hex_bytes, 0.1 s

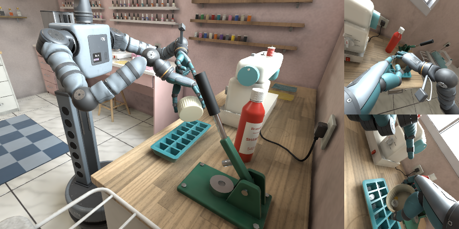R 74 280 630, 21 94 -26, 98 -20 7, 83, tips 15 -1 124, 21 97 125, 4 97 125, -13 94 122, -28 93 108. L 9 185 759, -62 39 -68, -79 -27 56, 0, tips 32 -83 87, 26 -144 96, 5 -40 64, -9 -37 59, -21 -38 54. Camera 1208, 2 45 90, 100 -4 0

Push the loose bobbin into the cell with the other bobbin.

83382D8277C479E7584AF8008008008008008008008008008008008008008008007007E685B73C8367E7FFF800800800800800800800800800800800800800800800
